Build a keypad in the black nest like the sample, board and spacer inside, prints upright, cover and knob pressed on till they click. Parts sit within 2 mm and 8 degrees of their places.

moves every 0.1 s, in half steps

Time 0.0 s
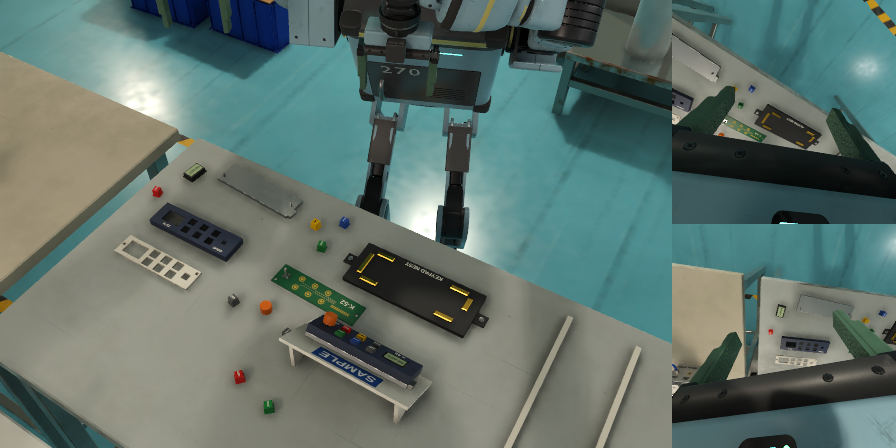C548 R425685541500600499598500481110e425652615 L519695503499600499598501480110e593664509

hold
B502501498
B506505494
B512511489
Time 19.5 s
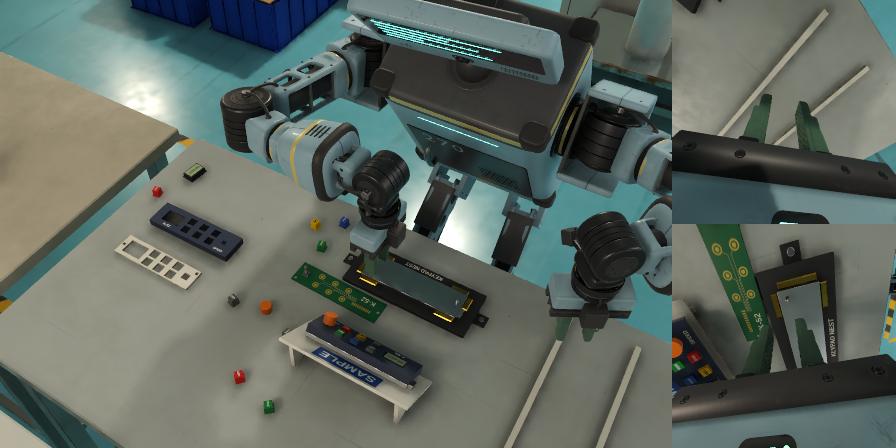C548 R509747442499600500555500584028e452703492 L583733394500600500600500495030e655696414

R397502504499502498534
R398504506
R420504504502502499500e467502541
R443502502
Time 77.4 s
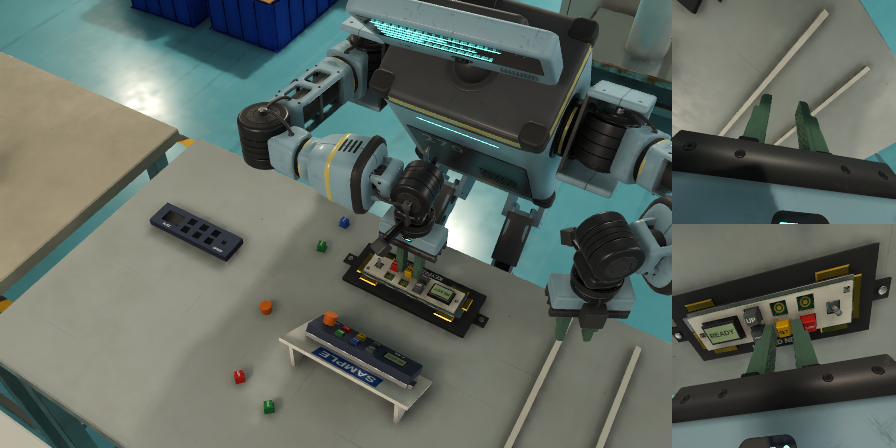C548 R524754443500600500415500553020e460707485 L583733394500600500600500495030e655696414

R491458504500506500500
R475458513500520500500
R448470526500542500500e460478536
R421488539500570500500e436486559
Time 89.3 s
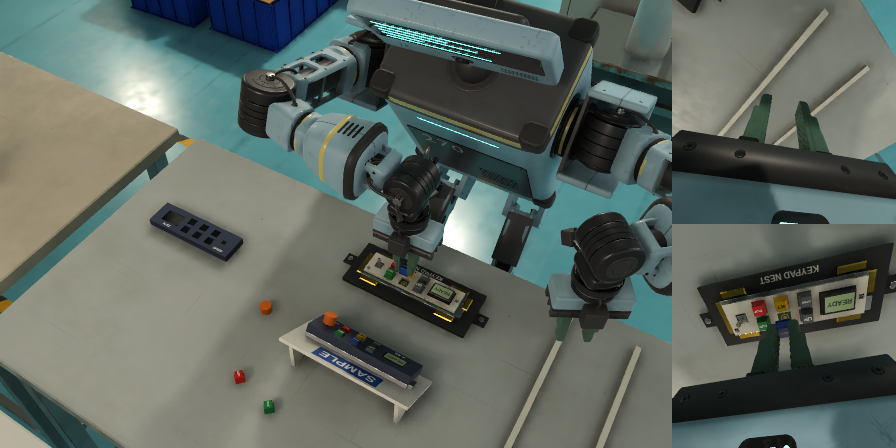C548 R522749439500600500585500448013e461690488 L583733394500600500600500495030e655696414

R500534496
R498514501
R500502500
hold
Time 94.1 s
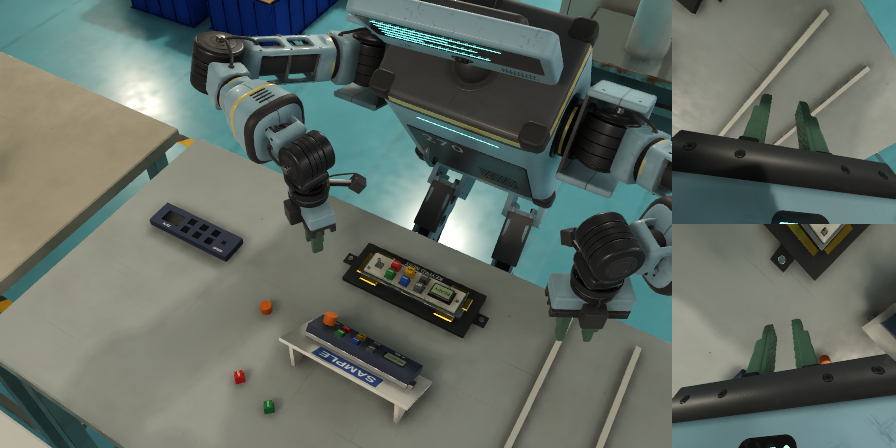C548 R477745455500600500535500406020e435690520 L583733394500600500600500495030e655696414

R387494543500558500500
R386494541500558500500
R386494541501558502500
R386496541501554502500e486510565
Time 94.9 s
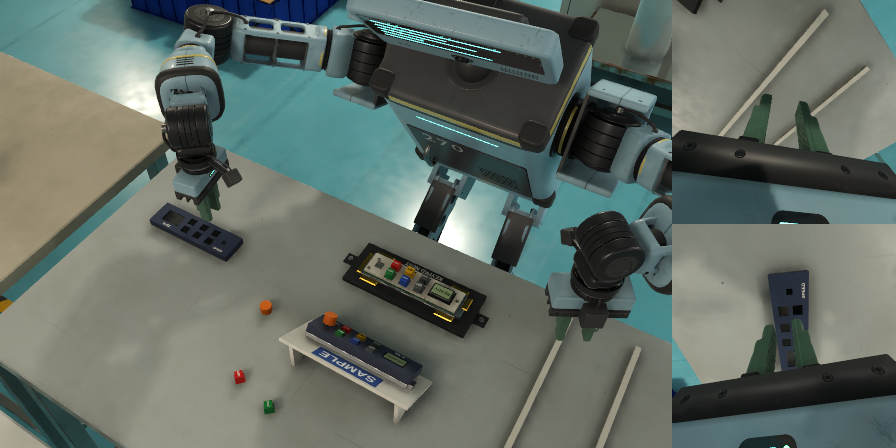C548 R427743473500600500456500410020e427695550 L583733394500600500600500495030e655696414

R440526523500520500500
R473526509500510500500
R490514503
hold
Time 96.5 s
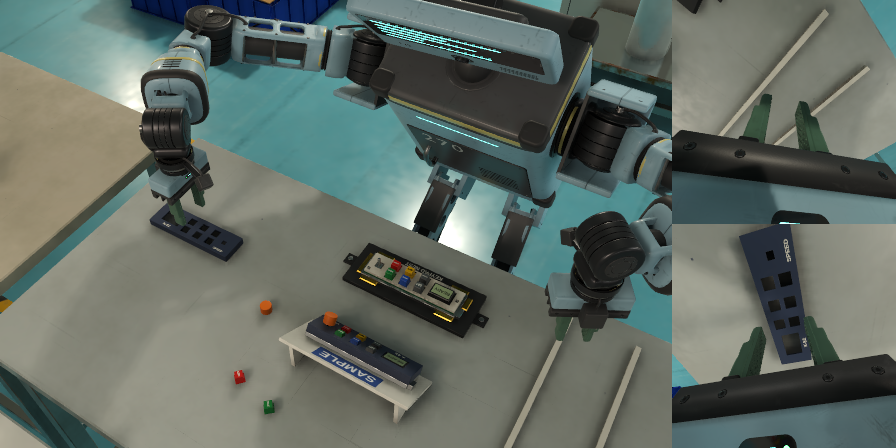C548 R419748476500600500447500415047e427698553 L583733394500600500600500495030e655696414

hold
hold
hold
hold
R502512499
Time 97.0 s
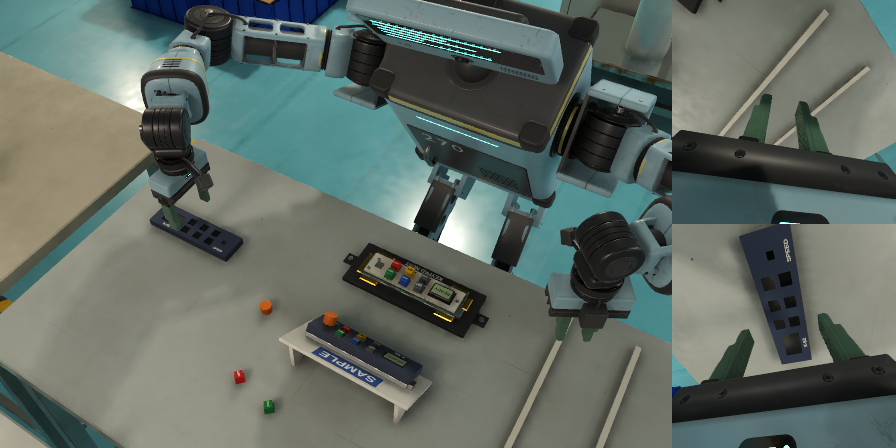C548 R419748476500600500447500415078e427698553 L583733394500600500600500495030e655696414

R501534497
R501548497
R502550499
R502544499
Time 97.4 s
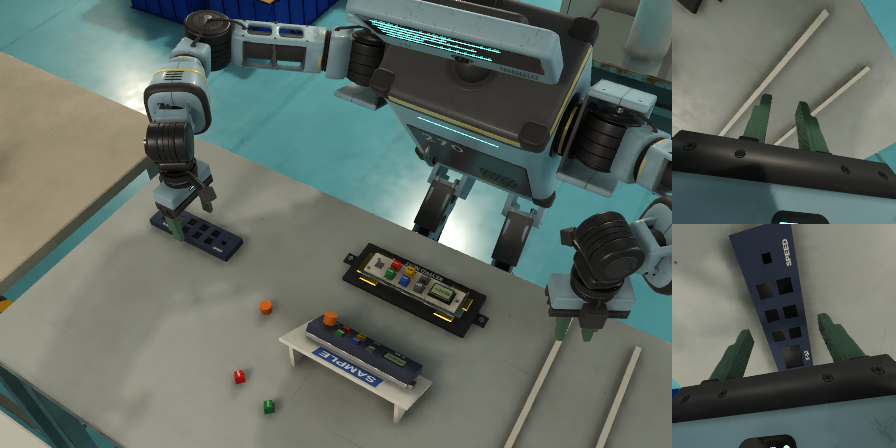C548 R419756476500600500447500415078e426701552 L583733394500600500600500495030e655696414

R500536500
R500524500
R500510500
hold
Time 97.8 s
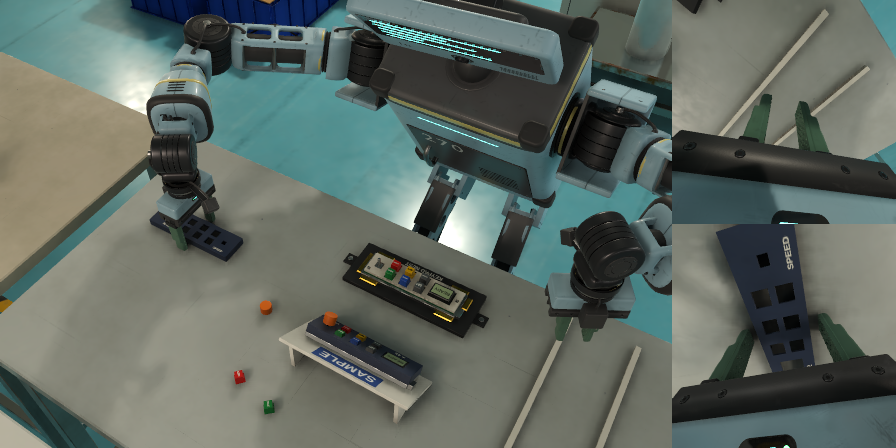C548 R419762476500600500447500415078e426703552 L583733394500600500600500495030e655696414

hold
hold
R500500500498500501460
R500500500498500501460
R500500500500500500460
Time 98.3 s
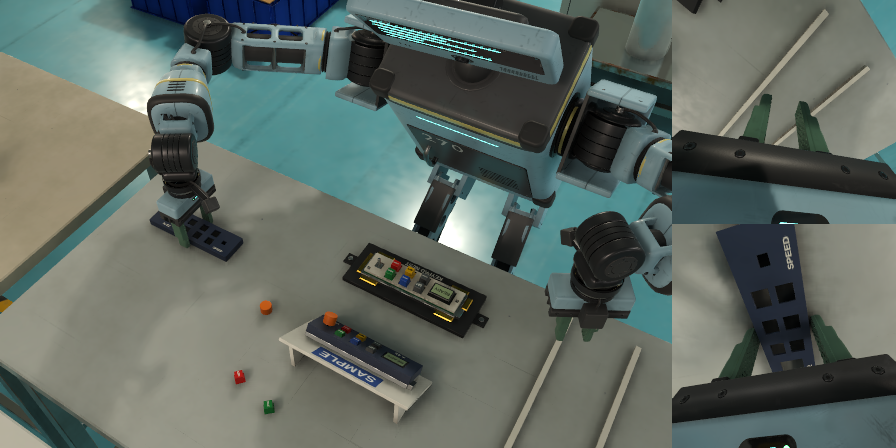C548 R419762476500600499447499415056e426703553 L583733394500600500600500495030e655696414

R500500500500500500460
R500496500500498500490
R504472498500490500490e503482501
R511446495500478500490
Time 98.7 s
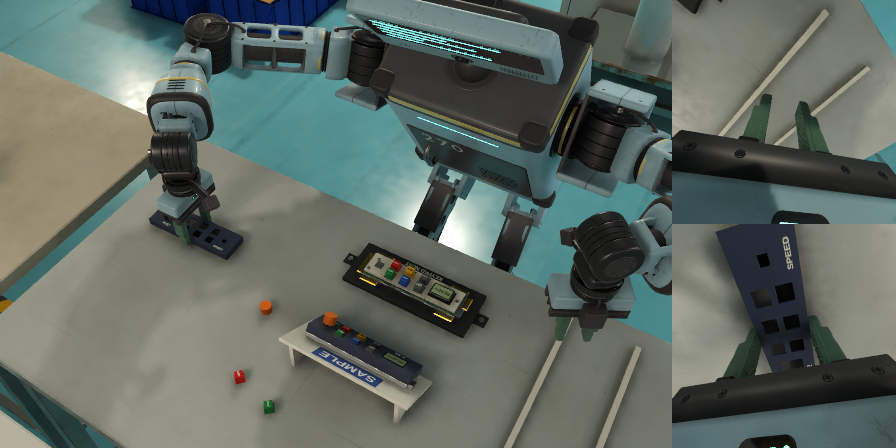C548 R419760476500600499450500413056e426701553 L583733394500600500600500495030e655696414

R542432486500456500500
R577434475502434499500
R601454465502418499500
R614480459500410500500e508480449
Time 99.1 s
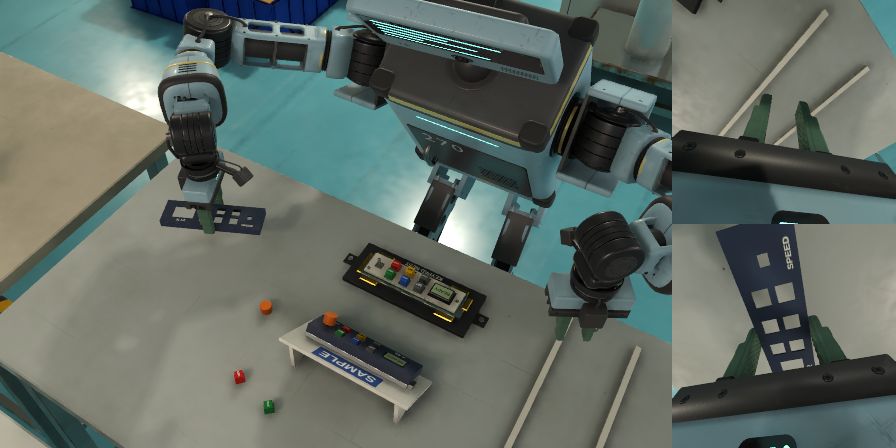C548 R434746471500600500494500400056e427696547 L583733394500600500600500495030e655696414

R616494460500404500500e511482441
R617494462501398497500e514482435
R614494461501396497500
R610496461499398498500
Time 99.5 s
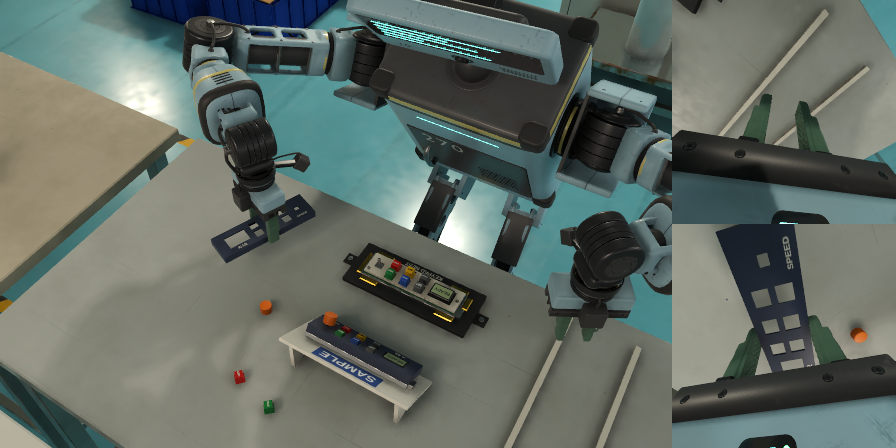C548 R460745462500600500565500424056e430693533 L583733394500600500600500495030e655696414

R611498462499396498500
R609496463499396498500e532492421
R611494462500396500500e542492414
R613494462500398500500e551496410
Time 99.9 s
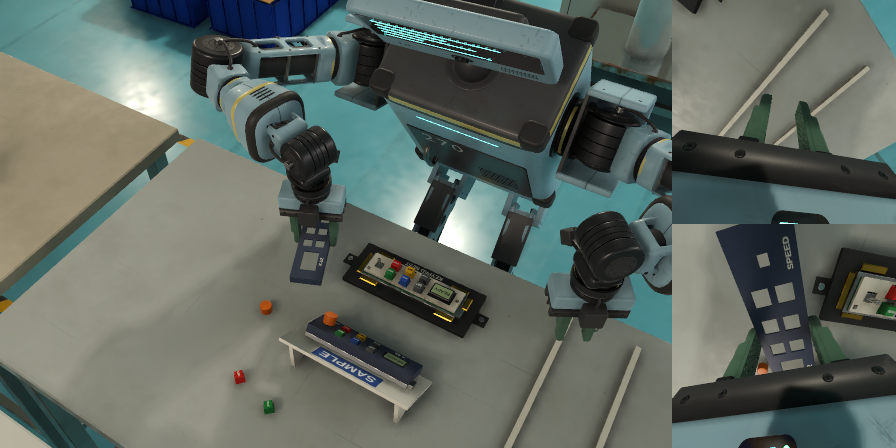C548 R484744454500600500600500493056e437692515 L583733394500600500600500495030e655696414

R614496461500402500500e560496410
R616496460499404498500e566498413
R616496460499410498500e571504418
R613500462499420498500e578504423
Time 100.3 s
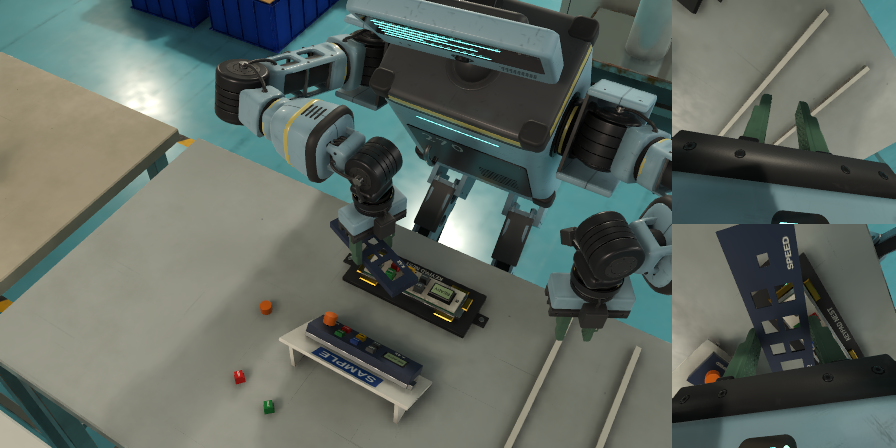C548 R507743446500600501584500555056e452692495 L583733394500600500600500495030e655696414

R593512467500438500500
R572524475500456500500
R538538487499478498500
R510544497499494498500
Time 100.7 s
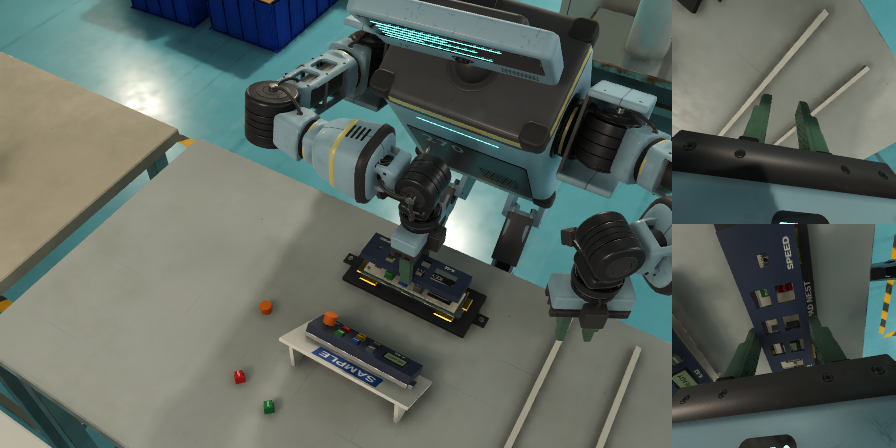C548 R526747440500600501554499584056e464695485 L583733394500600500600500495030e655696414

R498528501
R498510501
hold
hold
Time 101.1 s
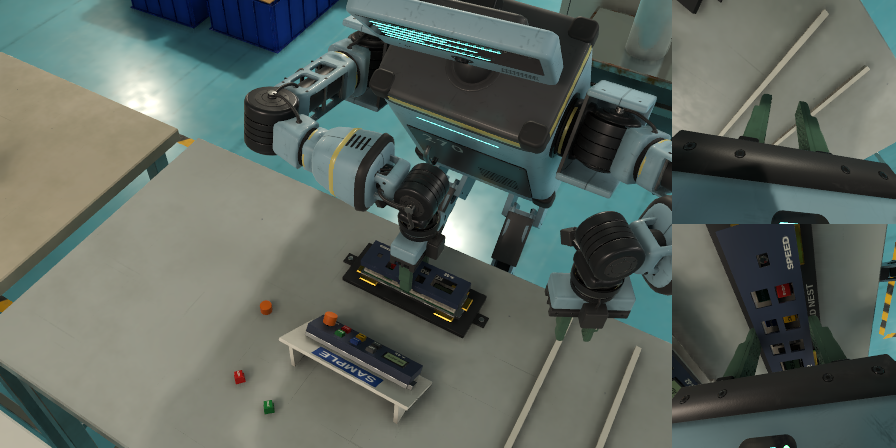C548 R526752440500600501553499585056e463697484 L583733394500600500600500495030e655696414

hold
hold
hold
R497498499
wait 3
R502502499
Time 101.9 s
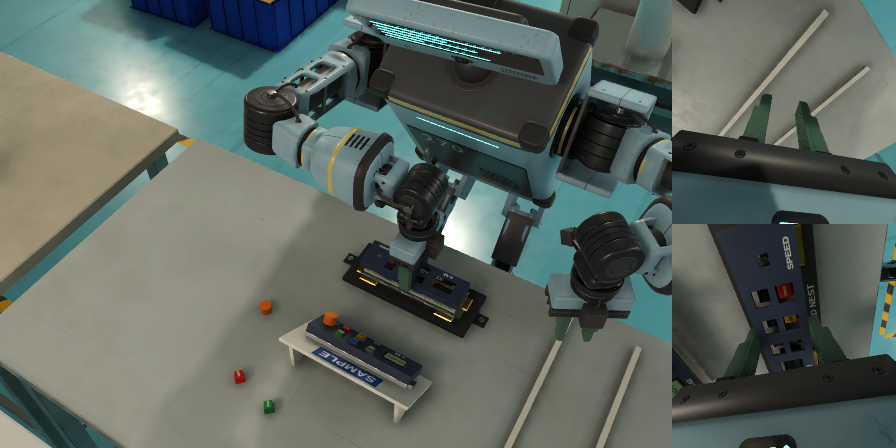C548 R525752439500600501553499585056e463697485 L583733394500600500600500495030e655696414

R502504499499500503500
R502510499
R500512500
R500516500
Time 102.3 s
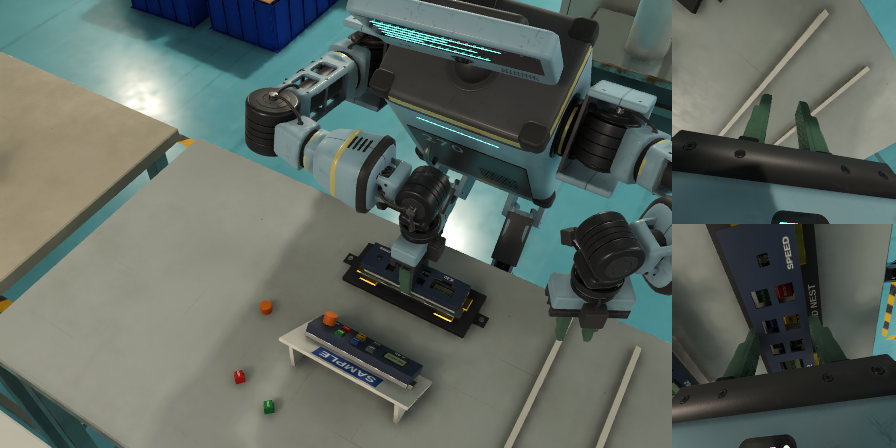C548 R526754439499600500553500585056e463698484 L583733394500600500600500495030e655696414

R500516500
R500514500
R500514500
hold
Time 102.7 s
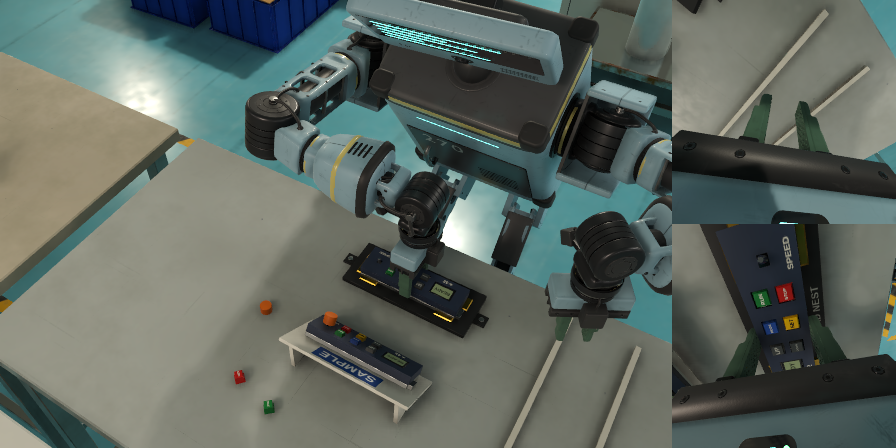C548 R526757439499600500553500585056e463700484 L583733394500600500600500495030e655696414

hold
hold
R500512500
R500520500
R500528500
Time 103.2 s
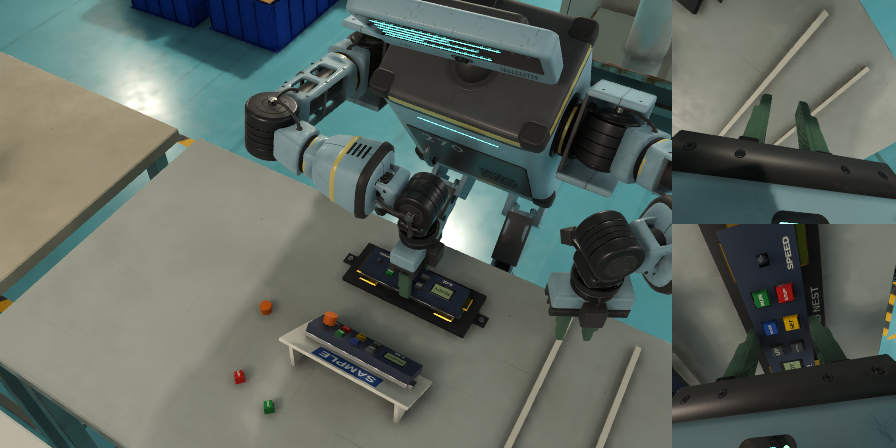C548 R525757439500600500553500585056e463700484 L583733394500600500600500495030e655696414

R500534500e503510496
R500534500
hold
R500526500
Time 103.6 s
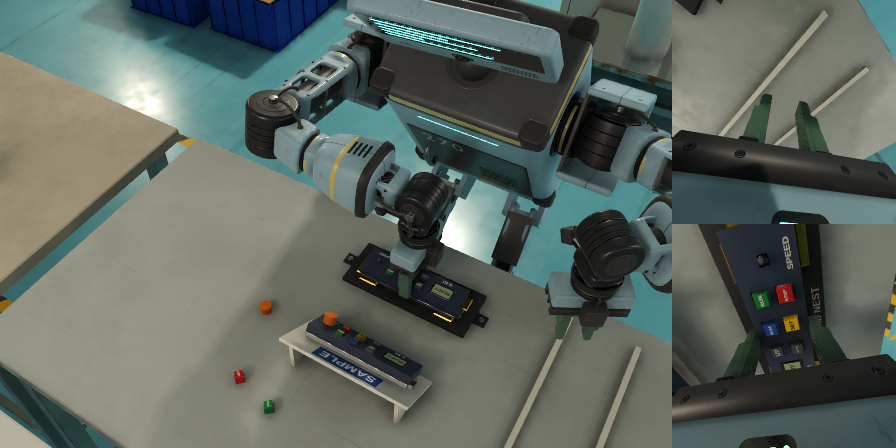C548 R525758439499600499553501585056e463700484 L583733395500600500600500495030e655696414

R500516500
R500508500
R500504500
R502502499
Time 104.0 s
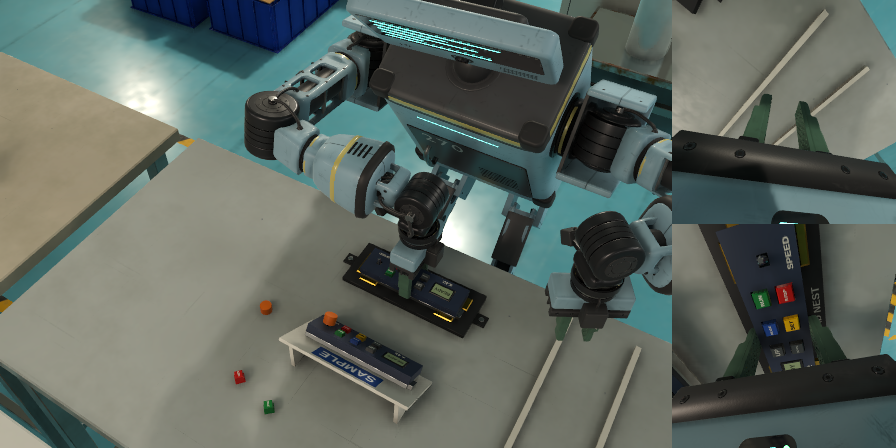C548 R525757439499600499553501585056e463700484 L583733394500600500600500495030e655696414

hold
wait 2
R501502502502500499510
hold
hold
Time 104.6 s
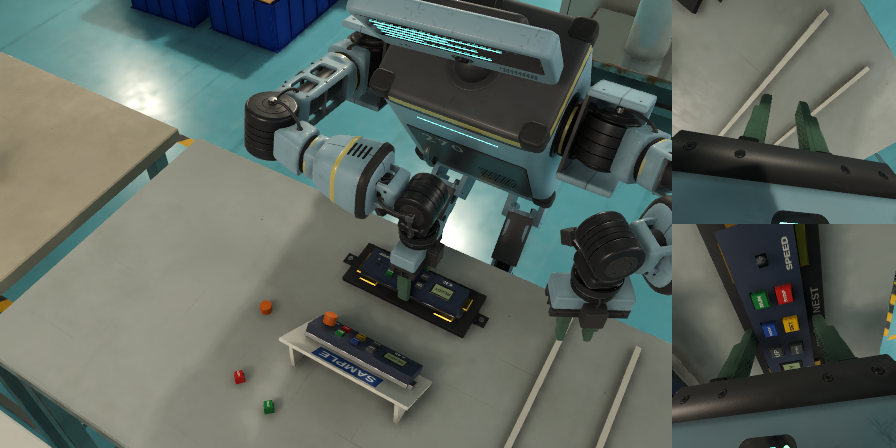C548 R526758439500600500553500585066e463700484 L583733394500600500600500495030e655696414

hold
R500488500
R499468498
R478456496
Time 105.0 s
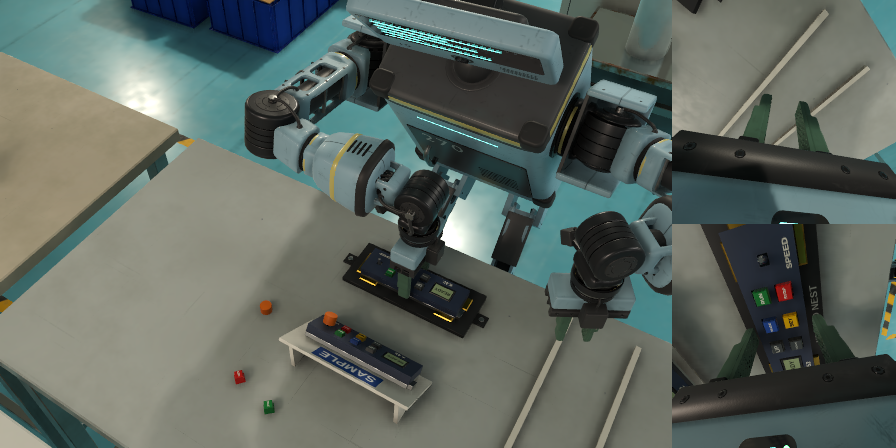C548 R526754439500600500553500585066e463698484 L583733394500600500600500495030e655696414

R440458492
R409470487e454484538
R391486483500502500500
R386496483
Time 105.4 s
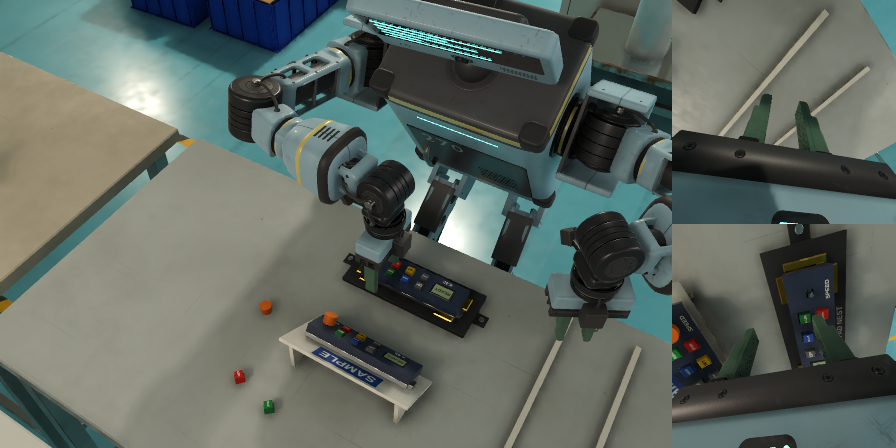C548 R511748437500600500553500585066e454696492 L583733394500600500600500495030e655696414

R384500482
R384500482
R384500482500502500500e470502533
R385500484
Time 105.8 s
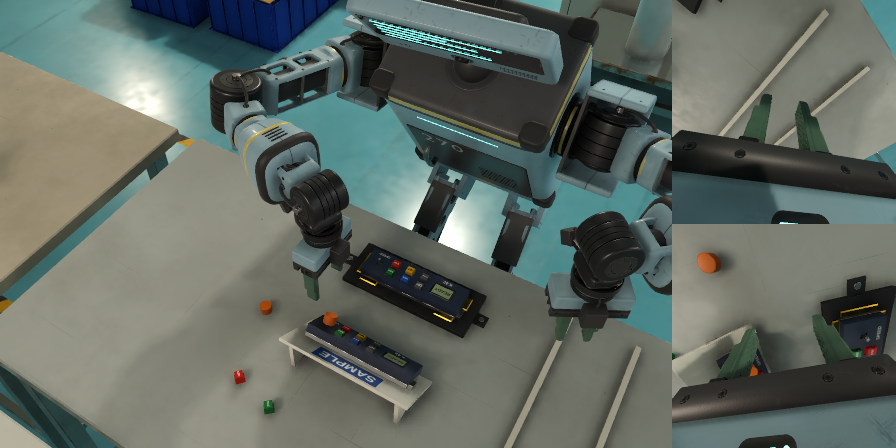C548 R482748433500600500554499584066e445698500 L583733394500600500600500495030e655696414

R385500484
R396502485
R420502487
R452500493
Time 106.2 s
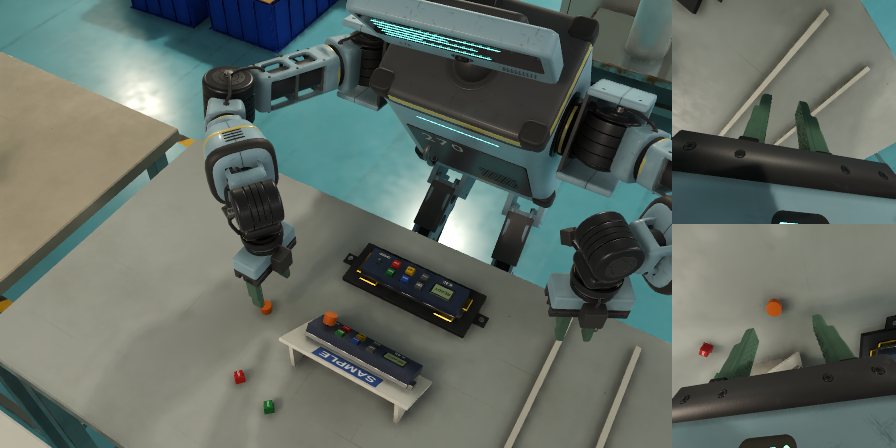C548 R460748429501600500555499584066e442700504 L583733394500600500600500495030e655696414

R479500497499502503500
hold
hold
hold
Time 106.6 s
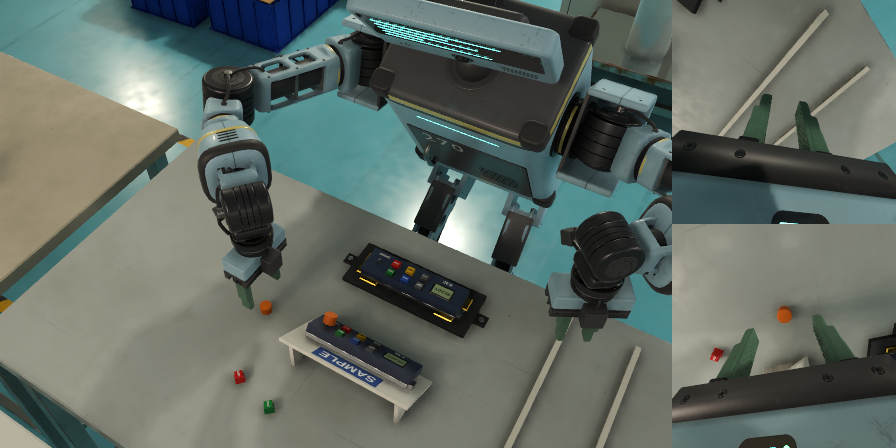C548 R457748429500600500555500583066e442700504 L583733394500600500600500495030e655696414

hold
hold
R502500499
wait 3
R502522499500500500474
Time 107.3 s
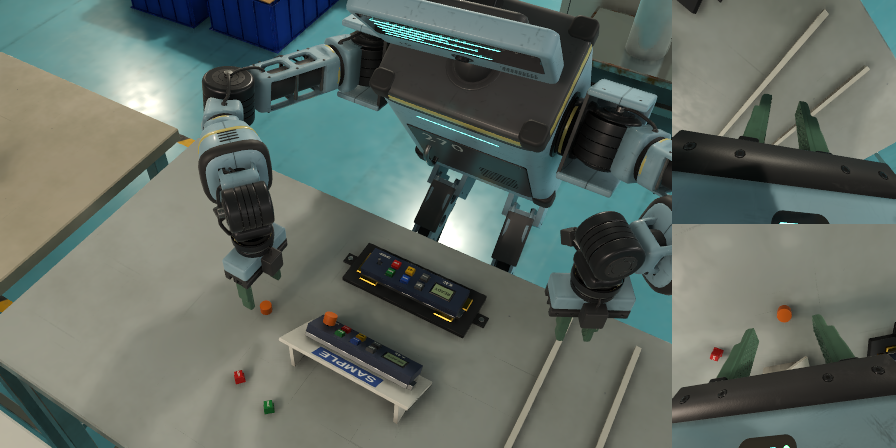C548 R457748429500600500555500583066e442700504 L583733394500600500600500495030e655696414

R504546498
R502552499501500497500e497518499
R500546500
R502536499
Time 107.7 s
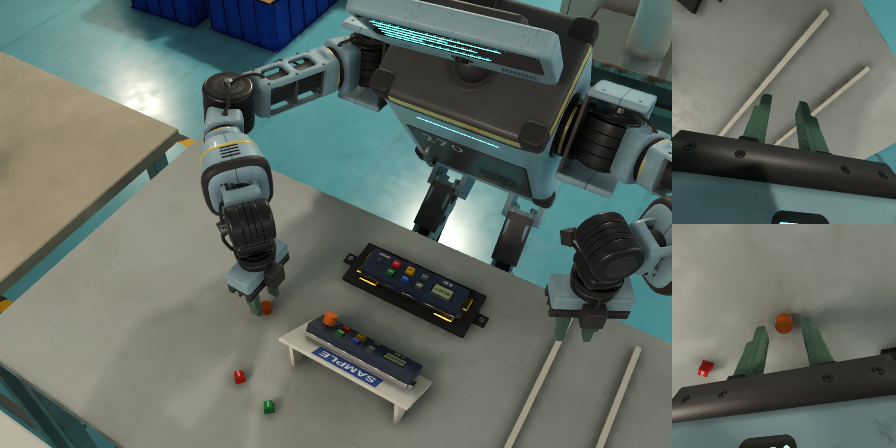C548 R458757429501600500555499583040e441704504 L583733394500600500600500495030e655696414

R502530499
R500518500
hold
hold
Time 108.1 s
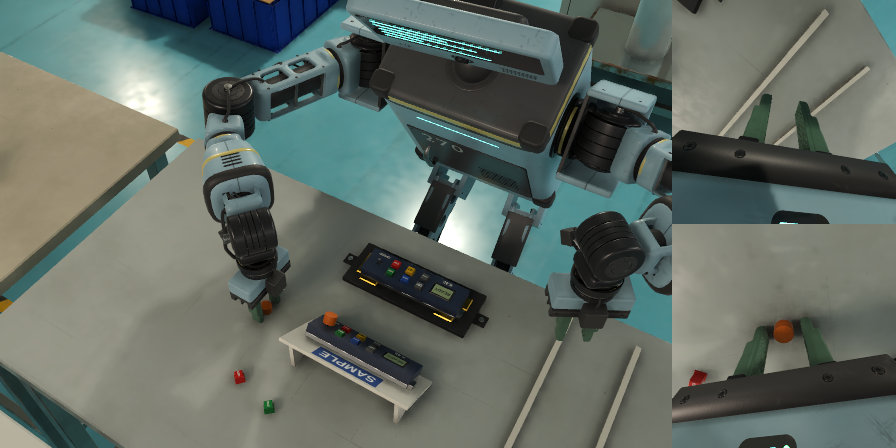C548 R458762429501600500555499583040e441706504 L583733394500600500600500495030e655696414

hold
R500500500500500500460
hold
hold
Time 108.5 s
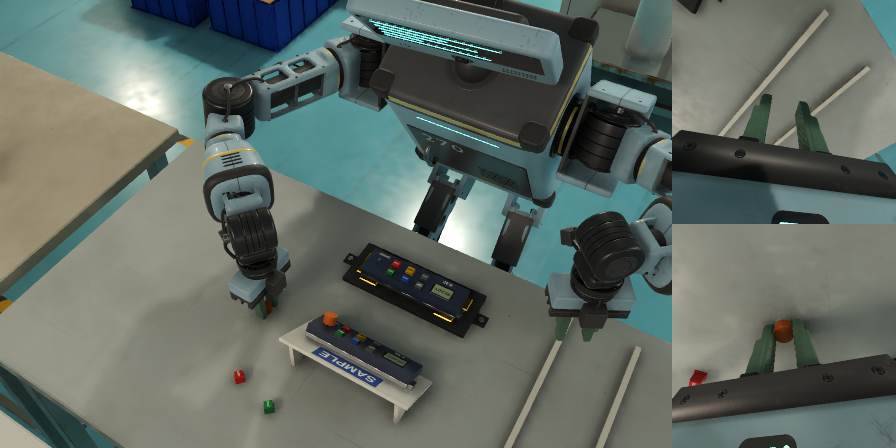C548 R458762429501600500555500583021e441706504 L583733394500600500600500495030e655696414

hold
R505488502
R513466504
R536454513
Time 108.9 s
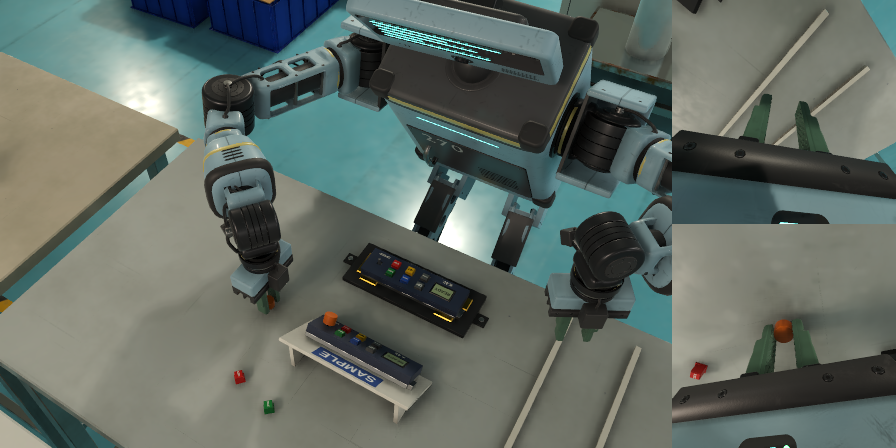C548 R460757429501600500555500583021e441705504 L583733394500600500600500495030e655696414

R569456526500498500500
R594464536e503474501
R605470539500498500500e509472496
R607478540
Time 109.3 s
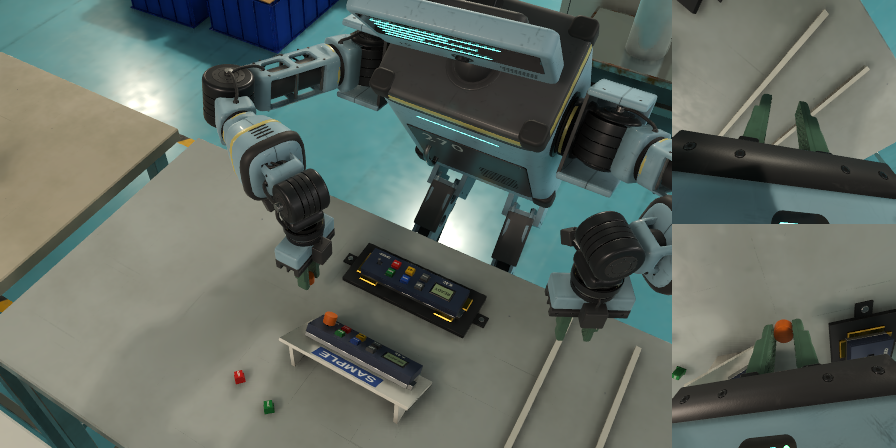C548 R478750436500600499554501584021e442699504 L583733394500600500600500495030e655696414

R608482542
R607480540500498500500
R607482540e530474471
R590494533
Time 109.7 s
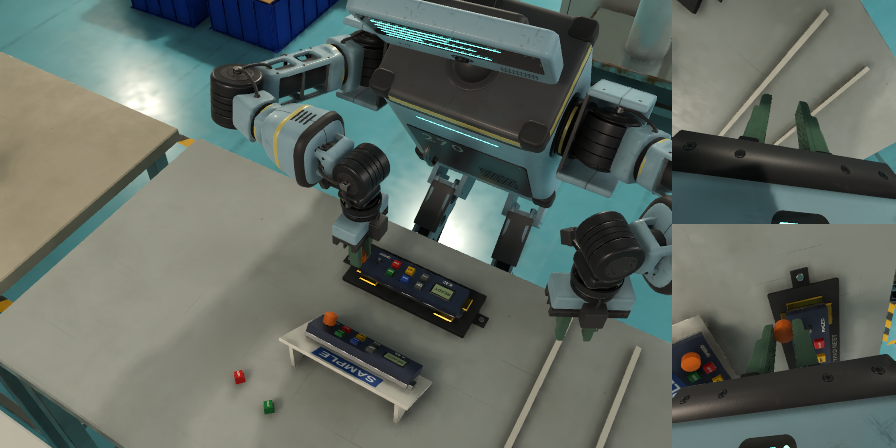C548 R504746446499600499553501585021e447695499 L583733394500600500600500495030e655696414

R564510524
R534516514
hold
R503502501
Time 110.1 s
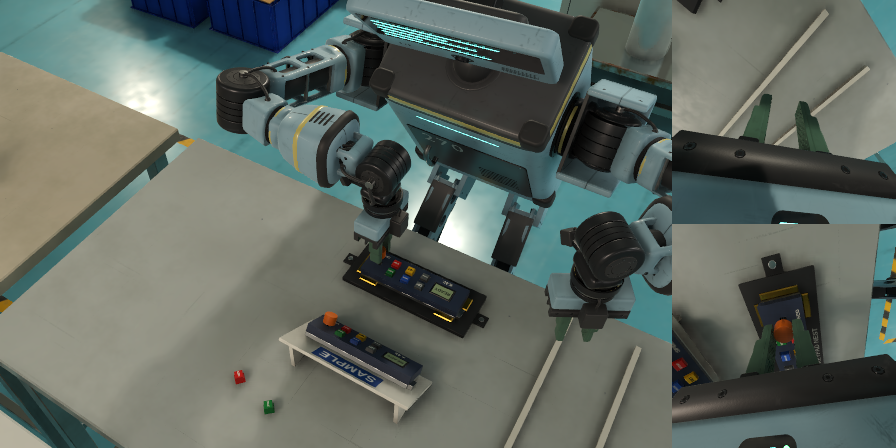C548 R511748449500600500553500585021e450695496 L583733394500600500600500495030e655696414

hold
hold
R500506500
R500512500
R500512500
